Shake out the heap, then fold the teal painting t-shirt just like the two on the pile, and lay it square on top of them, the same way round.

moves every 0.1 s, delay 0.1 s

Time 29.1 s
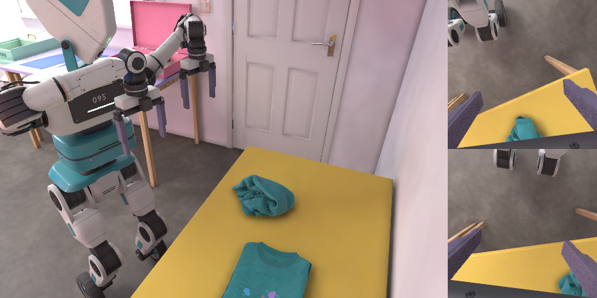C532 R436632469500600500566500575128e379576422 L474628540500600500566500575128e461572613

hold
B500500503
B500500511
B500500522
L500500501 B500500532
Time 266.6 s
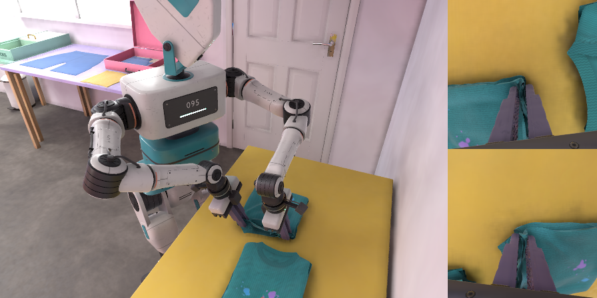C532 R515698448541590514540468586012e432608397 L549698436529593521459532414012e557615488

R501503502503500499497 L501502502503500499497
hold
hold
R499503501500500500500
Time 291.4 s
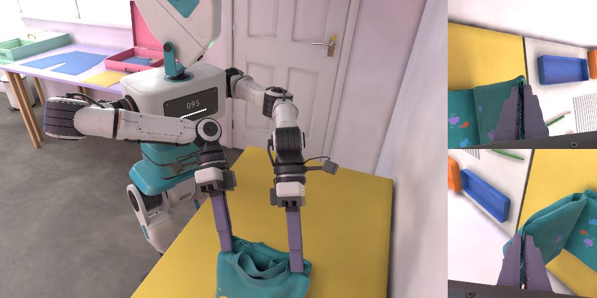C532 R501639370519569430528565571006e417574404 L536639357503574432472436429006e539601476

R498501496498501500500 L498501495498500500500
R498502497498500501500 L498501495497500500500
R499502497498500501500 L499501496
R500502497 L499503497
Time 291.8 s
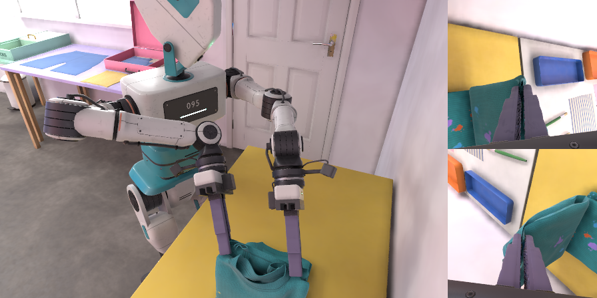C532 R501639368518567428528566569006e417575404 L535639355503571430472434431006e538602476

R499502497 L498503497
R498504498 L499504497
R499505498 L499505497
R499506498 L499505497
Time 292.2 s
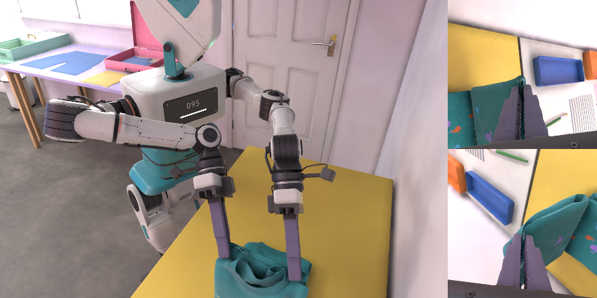C532 R500641367518567428528567569006e417575403 L535641353503571430472434431006e537603475

R499506498 L499505498
R499505499 L500505499
R500504500 L500505499
R501503502 L501504501
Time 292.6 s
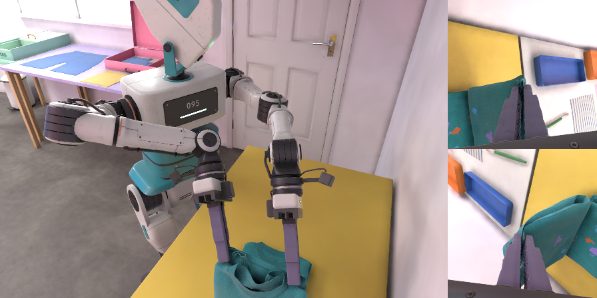C532 R500643366518567428528567569006e417577403 L534643353503571430472433431006e535604475

R502503504 L502503504500500501500
R503502508501500501500 L504502507
R505502511501501501500 L504502510501501500500
R505502512 L505502512
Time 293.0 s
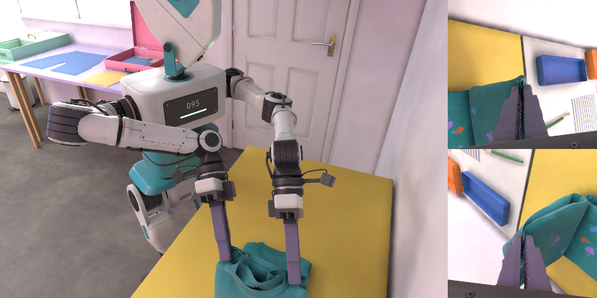C532 R501645369517568428528566569006e418577403 L535645355503572430472433431006e539605476

R505503513 L505503513
R506503513501500500500 L505503513
R506503513 L505503513501501501500
R505503512 L505503512
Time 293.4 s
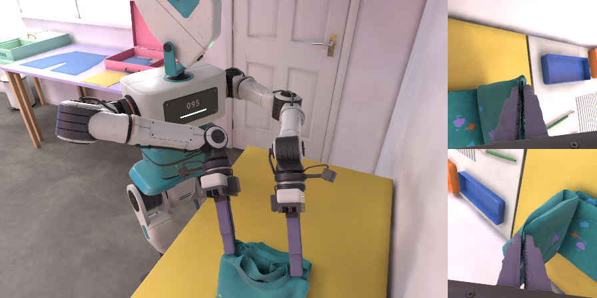C532 R503646375517568429528566570006e423576403 L538646361502572431471434430006e547606481

R504504512 L505504511
R504504511 L504505511
R504505511500501501500 L504505511500501501500
R505505512 L505505511
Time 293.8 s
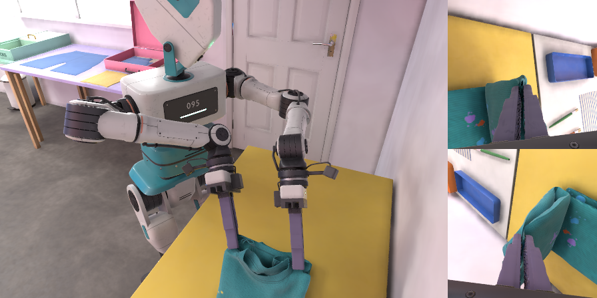C532 R505648380516569429528566570006e428576405 L540648366501573431471434430006e555607486

R505505512 L505506512e513499511
R504506512 L504506512
R504507511 L504506512501501501500
R505507512 L505508512
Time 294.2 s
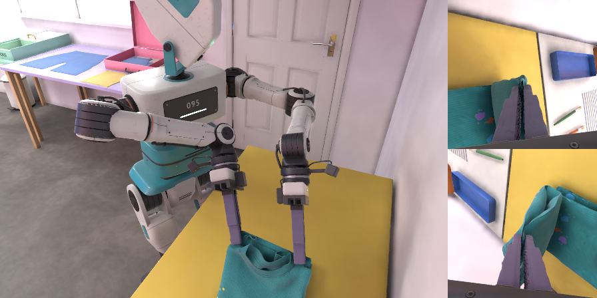C532 R507650385515569429529566570006e432577405 L541650371500573431471434431006e559607490

R505507512 L505508513
R505507512 L505507513
R504507511 L505507512500501501500
R503505507 L503505507
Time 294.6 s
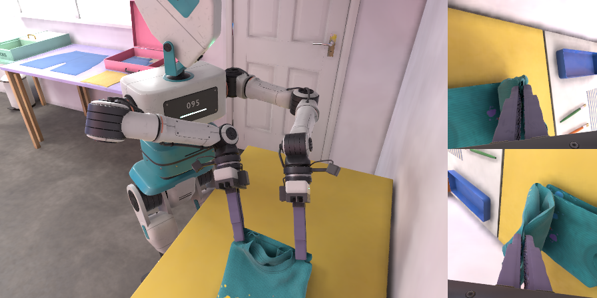C532 R509653390515569429529566570006e437578407 L544654377499573432471434430006e564609495

hold
hold
hold
hold
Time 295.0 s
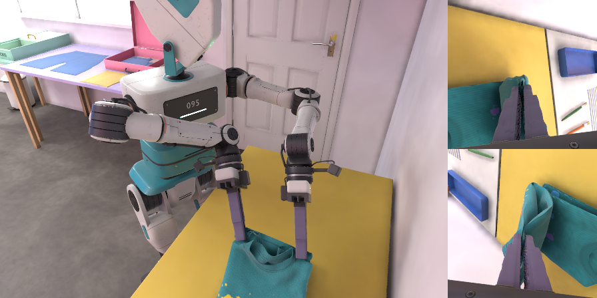C532 R510654391515569429529566570006e438578407 L544654378498573432471434430006e565610496

R500499500500501501500
hold
R500500500500500500500
hold
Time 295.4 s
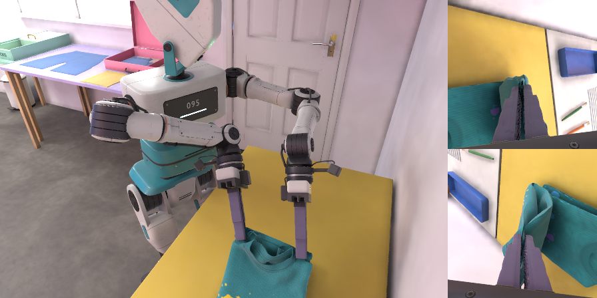C532 R510654391514569429529566570006e439578407 L544654378498573432471434430006e565609496

hold
hold
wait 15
R501504505 L502504505
R503508509 L503508509
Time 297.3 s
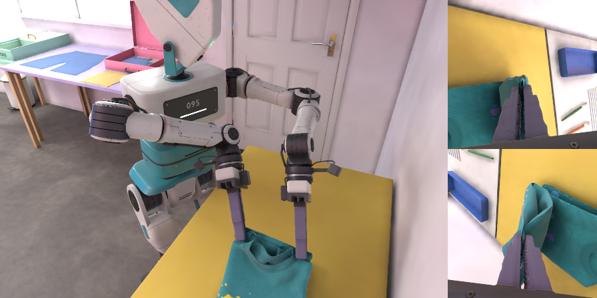C532 R510654392515569429529566570006e439578407 L544655378498573432471434430006e565609496

R504509510 L504509510500500501500
R504509509 L504509510
R504509509500500501500 L504509510501501501500
R504509509 L504509509
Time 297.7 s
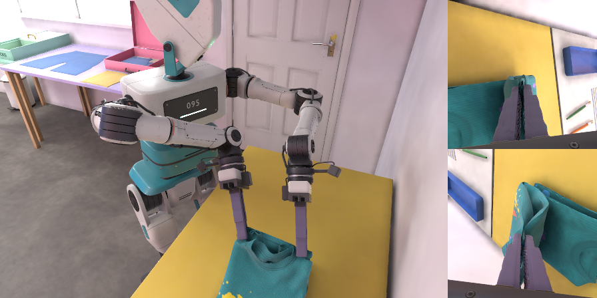C532 R511659396514569429529566570006e443580408 L546659382497573432472434430006e568611500

R503509509 L503509508
R503509508500501500500 L503510508500501500500
R503510508 L503509508500501501500
R503510508 L504510508
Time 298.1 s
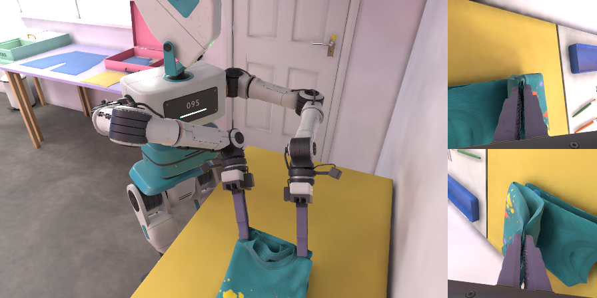C532 R513663400513569429529566570006e447582410 L547663386496574433471434430006e571614504

R503510507 L503510508
R503510507501500501500 L502510508
R503510507 L503510507500501500500
R503510507 L503510507
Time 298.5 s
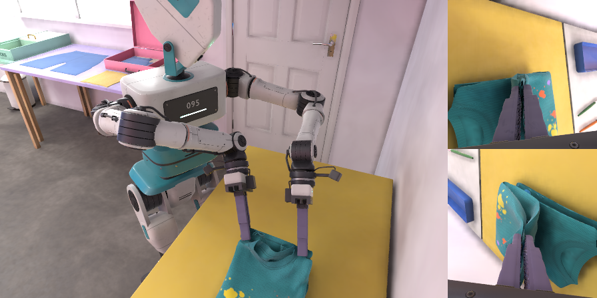C532 R514667403513570430529565570006e451585411 L549667390495574433472434430006e573616507

R502510506 L503511507
R502510506 L503511506500500501500
R502511506 L502510506
R502511506500501501500 L502510506
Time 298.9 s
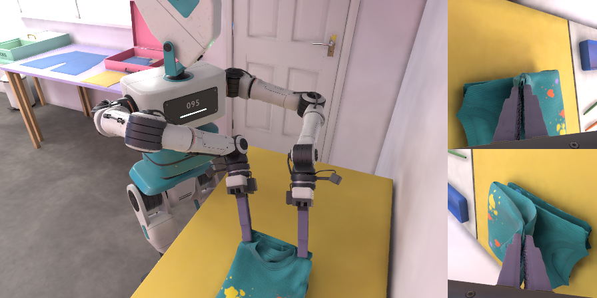C532 R515672406513570430529565570006e455588412 L550672393494574433471434430006e574618510

R502510505 L503511506
R502509505 L503510505
R502509505 L502510504501501501500
R502510505 L501510504
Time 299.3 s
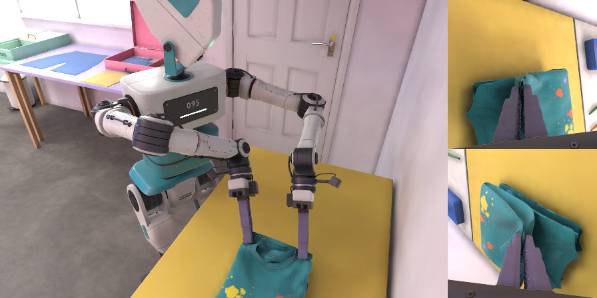C532 R516676408511570430529566570006e458591414 L551676395494574433471434430006e575621513

R502510504 L502509504
R502509504 L502509504
R502509504 L502510504
R502509504 L501510504
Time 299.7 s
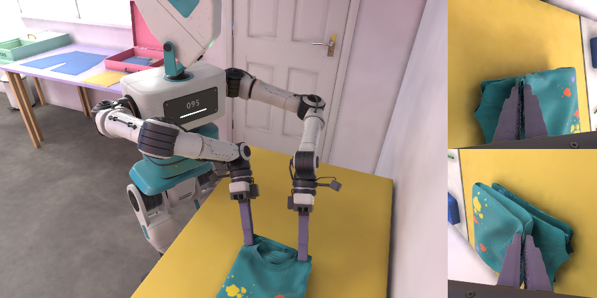C532 R517681410511570429529566570006e461594415 L552681397493574434471435430006e575623514

R502509503 L501509503
R501509503 L501508503
R501509503 L502509503500501501500
R501508503 L501509502e501501503
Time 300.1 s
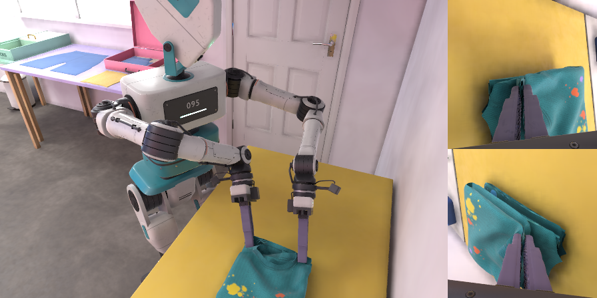C532 R518685411511570429529566570006e463597416 L552685398492574434471435430006e576625515

L501505501
hold
R500501500
hold
hold
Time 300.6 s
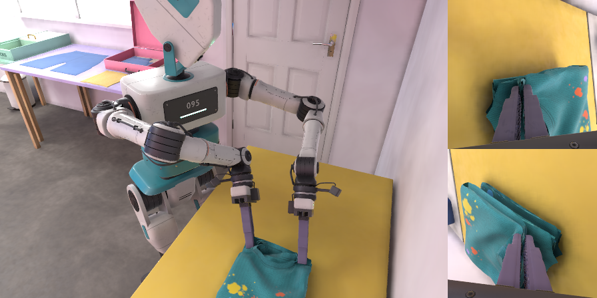C532 R518686412512570429529566570006e464598417 L552687399491574433471434430006e576625516

R500501501503500500500 L500501501503500499500
R501501502506501499510 L501501502505500498505
R501501502507501498505 L501500502506500498500
R501500502506501499511 L501500502506500498510
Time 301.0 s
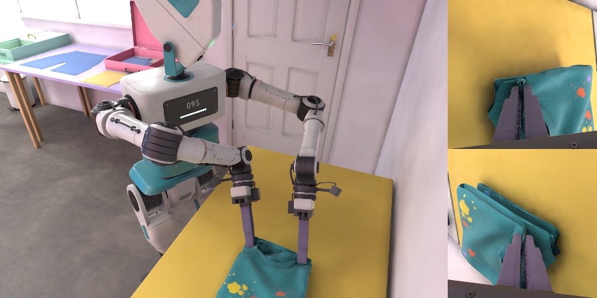C532 R518686413512574434530561574013e461598415 L553687399493578438470439427006e575623514

R501500503506501499500 L501500502506500498500
R502500503506501499510 L502500503506500498516
R502500503507501499500 L501499503506501498500
R502500502507501499505 L501500503506501498504
